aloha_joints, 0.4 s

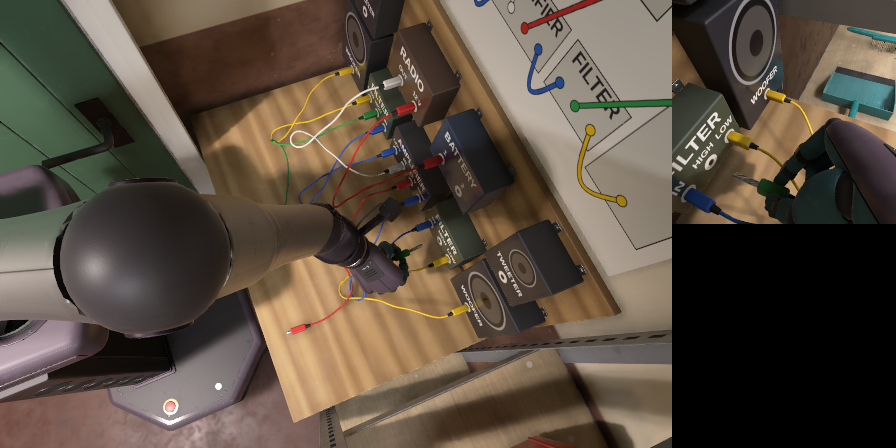R joints 27 58 21 104 53 -35 19, 609 -122 127, 55 25 -79, 13 -97 -22, 1, tips 16 35 124, 16 57 126, 7 45 63, -10 43 56, -22 42 51. Torso joints 840. Base. Camera 404 -233 892, 15 27 -95, 92 -38 4
[0.463, 1.009, 0.371, 1.820, 0.922, -0.609, 0.330, 0.01, 0.016, 0.035, 0.124, 0.016, 0.057, 0.126, 0.007, 0.045, 0.063, -0.010, 0.043, 0.056, -0.022, 0.042, 0.051, 0.840, 0.000, 0.000, 0.000]

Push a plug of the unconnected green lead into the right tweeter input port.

[0.428, 1.058, 0.352, 1.732, 0.973, -0.591, 0.284, 0.00, 0.018, 0.047, 0.120, 0.018, 0.046, 0.122, 0.007, 0.045, 0.063, -0.011, 0.043, 0.056, -0.022, 0.042, 0.051, 0.840, 0.000, 0.000, 0.000]
